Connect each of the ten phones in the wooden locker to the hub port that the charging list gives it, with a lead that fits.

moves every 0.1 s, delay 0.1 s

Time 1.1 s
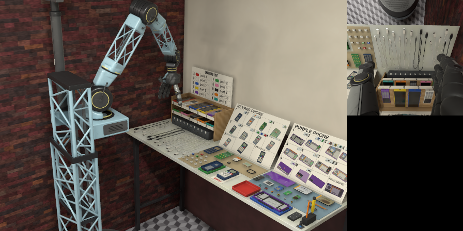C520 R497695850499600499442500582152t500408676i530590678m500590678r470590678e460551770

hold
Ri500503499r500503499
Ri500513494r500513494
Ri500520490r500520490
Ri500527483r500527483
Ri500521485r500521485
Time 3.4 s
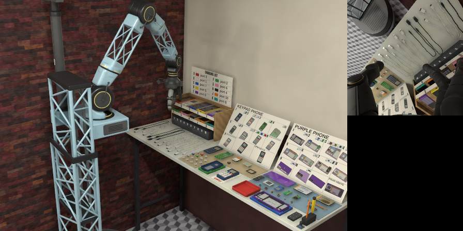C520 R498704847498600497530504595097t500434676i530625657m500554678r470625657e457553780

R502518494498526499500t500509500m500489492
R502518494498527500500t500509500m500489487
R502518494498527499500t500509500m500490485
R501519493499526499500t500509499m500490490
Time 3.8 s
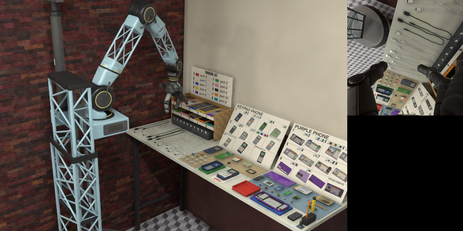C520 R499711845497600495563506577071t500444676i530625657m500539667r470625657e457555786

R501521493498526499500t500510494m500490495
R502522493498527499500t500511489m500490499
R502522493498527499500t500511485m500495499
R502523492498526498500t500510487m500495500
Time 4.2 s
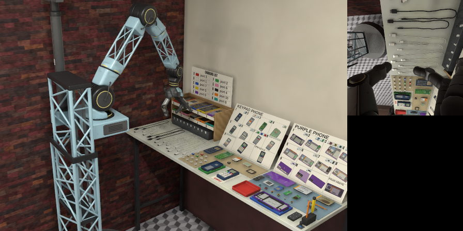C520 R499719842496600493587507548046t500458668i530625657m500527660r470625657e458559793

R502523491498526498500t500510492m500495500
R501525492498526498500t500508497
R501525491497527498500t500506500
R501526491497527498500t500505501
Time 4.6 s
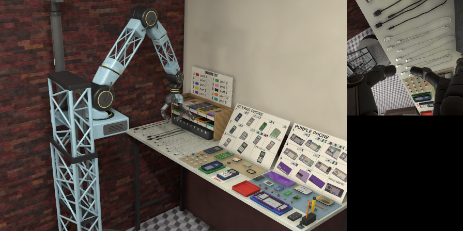C520 R500729839496600492599506513029t500469657i530625657m500522660r470625657e459564800

R501527490497526498500t500506501
R501529489497526498500
R500529489497526497500t500500499m500499500
R499530488496527497500t500502499i500497502m500494498r500497502e505520521
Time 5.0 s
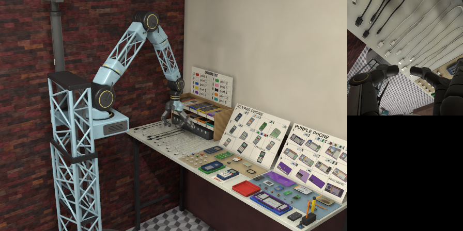C520 R500740834494599489597503475023t500475658i530625657m500521660r470625657e461571809

R498531488496526497500t500501500i500500501m500500501r500500501e506521521
R498530487496525498500t500501500m500499500e505522521
R497527488497522498500t500502500i500502499m500503500r500502499
R496522490497518498500m500502500
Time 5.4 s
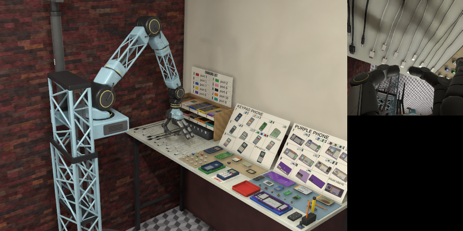C520 R500751830493599486584498446020t500475658i530624657m500519660r470624657e463577815

R495518490497515498500
R495514493498510498500
R496510494499505499500
R497505496
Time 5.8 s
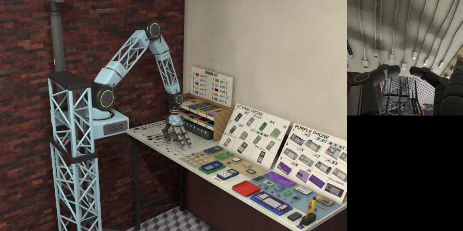C520 R498759826492598483570493429021t500477658i530625657m500521660r470625657e463584821

R498503497
R498502498
hold
hold
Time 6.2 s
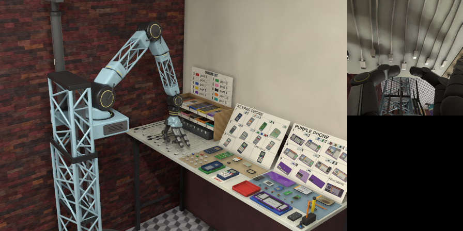C520 R497760825492598483569493428021t500477658i530625657m500521660r470625657e464584822

hold
R500501499
R496508496
R492514492
R493516492
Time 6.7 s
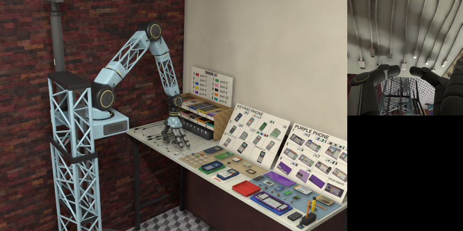C520 R496761824492598483569493428021t500477658i530625657m500521660r470625657e464585822

R496513495
R498507498
hold
hold
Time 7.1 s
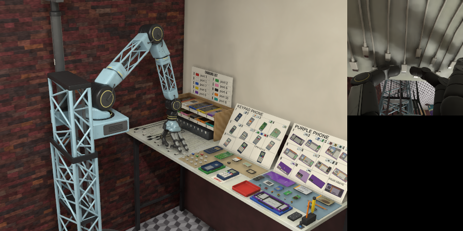C520 R494767822492598483569493428021t500477658i530625657m500521660r470625657e466588823

hold
hold
R500501500500501500500
R500502500
R500503500
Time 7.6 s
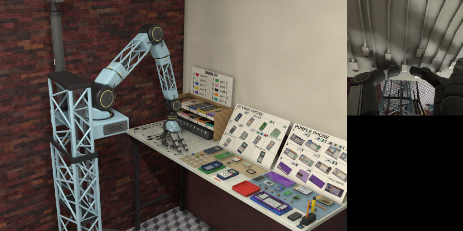C520 R494767822492598483569493428021t500477658i530625657m500521660r470625657e467588823

R500504500
R500504500
R500504500
R500500500
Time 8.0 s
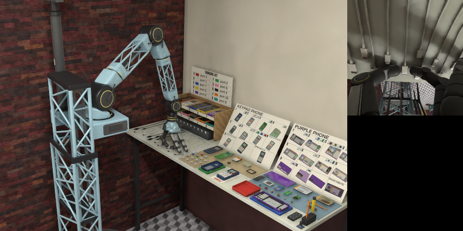C520 R494768822492598483569493428020t500477657i530625657m500521660r470625657e467589824

Rt500500501
hold
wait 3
R500497500
R501494501
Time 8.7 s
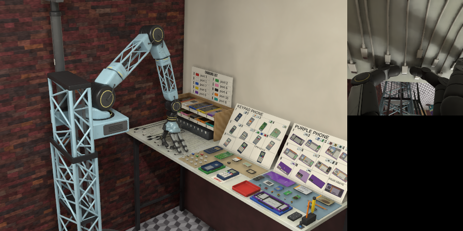C520 R494768822492598483569493428020t500477658i530625657m500521660r470625657e467589824

R504494504
R507497507
R506504506500501500500
R503508503t500502500m500498500
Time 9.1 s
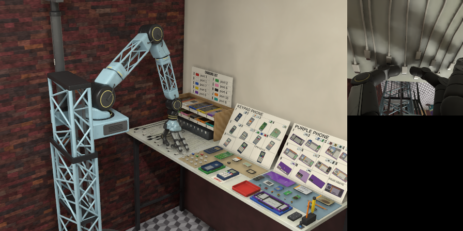C520 R496766824492598483569493428020t500477658i530625657m500521660r470625657e466588823

Rt500505500m500495500
R501503500
Rt500503501m500495500
Rt500503501m500495500
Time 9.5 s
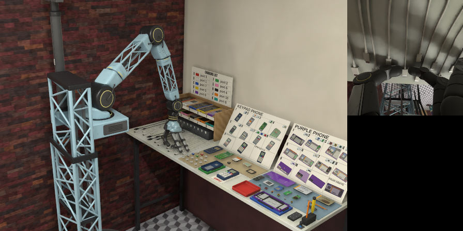C520 R496768824492598484568494427011t500481657i530625657m500516660r470625657e468590824

Rt500503501m500495500
Rt500499500m500499499
Rt500500499i500497502m500497498r500497502
Ri500494505r500494505
Rt500502499i500493506m500496498r500493506
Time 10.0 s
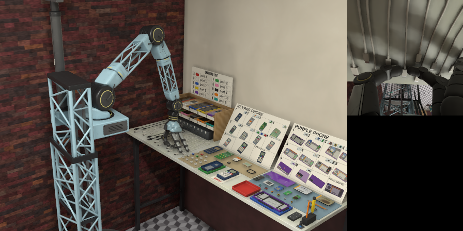C520 R496768824492598484568494427009t500482657i530621660m500514660r470621660e468590824

Rt500502500i500492506r500492506
Ri500492506m500496499r500492506
hold
Ri500493505r500494504
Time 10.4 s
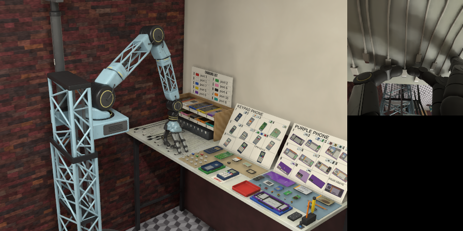C520 R496768824492598484568494427009t500482657i530615665m500514660r470613667e467590824

R500499500i500495503m500495498r500496502
R500495500500500500500i500497502r500499500
R500489500501494501500t500503499i500499500r500503498
R501481501503484502500t500504498i500502499
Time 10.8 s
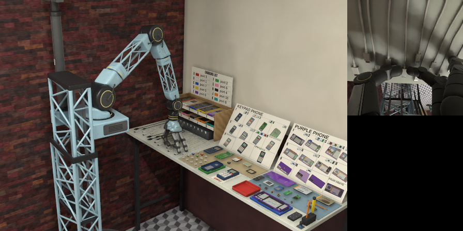C520 R496766824492598484570494429007t500482658i530611667m500513660r470610668e467588823

R503475504505470503500i500501500m500494497r500501499
R507473509507458503500t500503499i500498501m500496498r500498501
R509476512507453503500t500499502i500511491m500502502r500513490
R507485509505468502500t500502502m500499503
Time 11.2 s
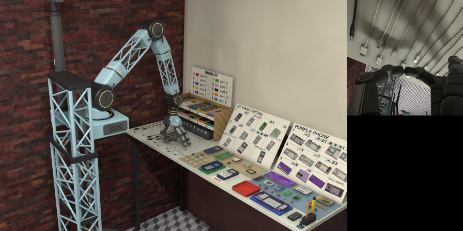C520 R498756828496599489596501473000t500485656i530613666m500508658r470614665e468579812

R503495504502487501500t500504501i500511491
hold
Rt500505500
Rt500501499i500497503m500496498r500497503
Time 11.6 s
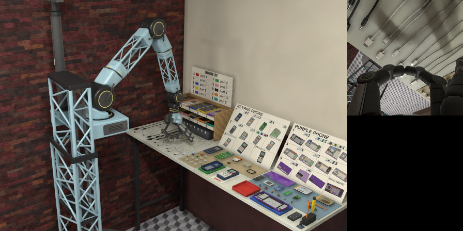C520 R499755829496599490599502484000t500488658i530624657m500508661r470624657e469578810

R500500500500503500500i500495504m500497498r500495504
R500499500499511500500t500497499i500497502m500501499r500497502
R499500499497522500500t500492500i500502499m500509500r500501499
R498505497496534500500t500490500i500505496m500513500r500505496
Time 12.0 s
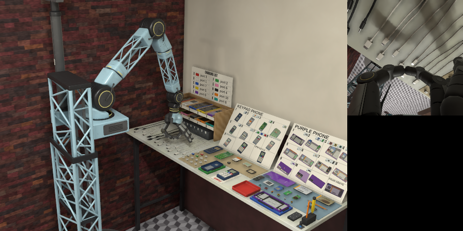C520 R499755829495599490597502475000t500486658i530620660m500509660r470620661e469578811

R497510496495539500500
R497512495495535500500
R496510496496524499500
R495508495498512499500
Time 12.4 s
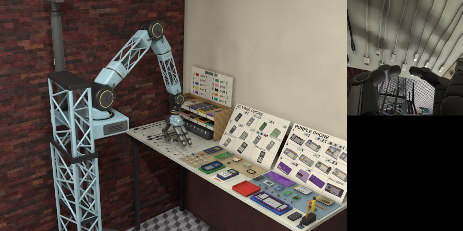C520 R498759827489599487572498430019t500478657i530625657m500521660r470625657e467583818

R496507496
R498505496500500500500
R499503498
R499501499
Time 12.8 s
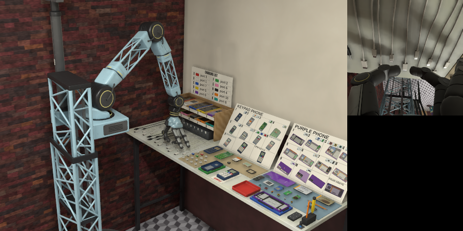C520 R496761825489598487569498428020t500477658i530625657m500521660r470625657e467584819

hold
hold
R500500500
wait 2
R497507496498501499500
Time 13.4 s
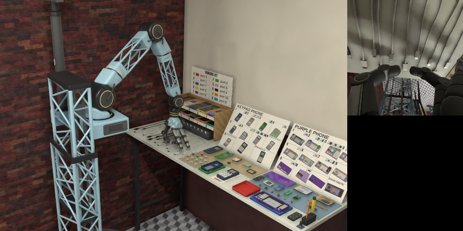C520 R496761825489599487569498428020t500477658i530625657m500521660r470625657e467584819

R495514493497501497500
R494517494
R497513497499500499500
R500508498
